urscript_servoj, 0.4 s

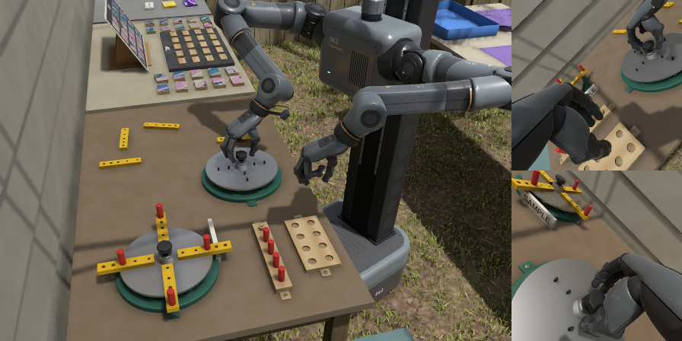R joints 94 47 -100 122 51 -79 117, 528 -13 87, 1 -2 -100, 98 -21 1, 47, tips 17 15 123, 26 78 125, 6 79 124, -13 40 66. L joints 11 101 -10 130 94 -47 8, 501 279 165, 0 0 -100, -82 57 0, 33, tips 17 -22 124, 26 -72 125, 6 -71 125, -13 -40 66. Torso joints 567. Base. Camera 1183 962 871, -48 -66 -58, -81 59 0
servoj([1.6394, 0.8255, -1.7536, 2.1347, 0.8895, -1.3708, 2.0342]) # right
rq_move(129) # right
set_thumb([0.017, 0.015, 0.123]) # right
set_index([0.026, 0.078, 0.125]) # right
set_middle([0.006, 0.079, 0.124]) # right
set_ring([-0.013, 0.040, 0.066]) # right
servoj([0.1941, 1.7699, -0.1738, 2.2724, 1.6474, -0.8135, 0.1409]) # left
rq_move(167) # left
set_thumb([0.017, -0.022, 0.124]) # left
set_index([0.026, -0.072, 0.125]) # left
set_middle([0.006, -0.071, 0.125]) # left
set_ring([-0.013, -0.040, 0.066]) # left
set_torso([0.567])
set_base([0.000, 0.000, 0.0000])

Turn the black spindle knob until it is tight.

servoj([1.6652, 1.0548, -1.8597, 2.1697, 0.8372, -0.7039, 1.2374]) # right
rq_move(130) # right
set_thumb([0.017, 0.014, 0.123]) # right
set_middle([0.006, 0.078, 0.125]) # right
set_ring([-0.013, 0.040, 0.067]) # right
servoj([0.1951, 1.7700, -0.1735, 2.2718, 1.6482, -0.8150, 0.1405]) # left
set_index([0.025, -0.072, 0.125]) # left
